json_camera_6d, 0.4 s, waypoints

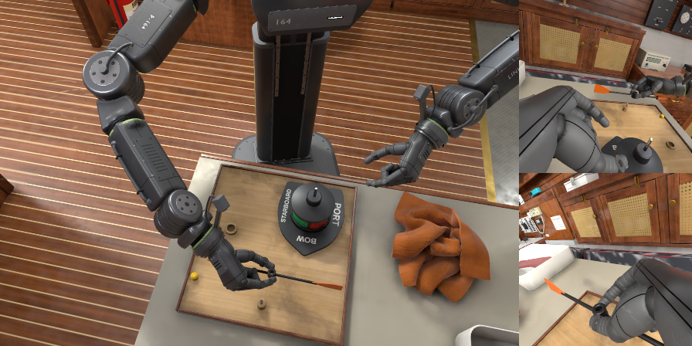R 20 185 743, 84 21 50, 11 84 -53, 4, tips 13 28 104, 13 51 105, 5 38 53, -8 35 48, -18 35 43. L 215 -3 778, -81 27 52, 6 -84 53, 24, tips 13 -14 104, 13 -64 105, 5 -36 62, -9 -33 55, -18 -33 50. Base. Camera 842, -1 -53 -85
{"right": {"position": [0.020, 0.185, 0.743], "rotation": [0.529, -0.499, -0.686, 0.106, 0.841, -0.530], "gripper": 0.004, "thumb": [0.013, 0.028, 0.104], "index": [0.013, 0.051, 0.105], "middle": [0.005, 0.038, 0.053], "ring": [-0.008, 0.035, 0.048], "little": [-0.018, 0.035, 0.043]}, "left": {"position": [0.215, -0.003, 0.778], "rotation": [-0.582, -0.464, -0.668, 0.063, -0.844, 0.533], "gripper": 0.024, "thumb": [0.013, -0.014, 0.104], "index": [0.013, -0.064, 0.105], "middle": [0.005, -0.036, 0.062], "ring": [-0.009, -0.033, 0.055], "little": [-0.018, -0.033, 0.050]}, "base": [0.000, 0.000, 0.000]}

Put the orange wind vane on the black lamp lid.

{"right": {"position": [0.072, 0.084, 0.755], "rotation": [0.521, -0.498, -0.694, 0.112, 0.846, -0.522], "gripper": 0.000, "thumb": [0.014, 0.037, 0.102], "index": [0.014, 0.042, 0.102], "middle": [0.005, 0.037, 0.053], "ring": [-0.009, 0.036, 0.047], "little": [-0.018, 0.035, 0.043]}, "left": {"position": [0.215, -0.003, 0.778], "rotation": [-0.582, -0.464, -0.668, 0.062, -0.844, 0.533], "gripper": 0.024, "thumb": [0.013, -0.013, 0.104], "index": [0.013, -0.064, 0.105], "middle": [0.005, -0.036, 0.062], "ring": [-0.009, -0.033, 0.055], "little": [-0.018, -0.033, 0.050]}, "base": [0.000, 0.000, 0.000]}
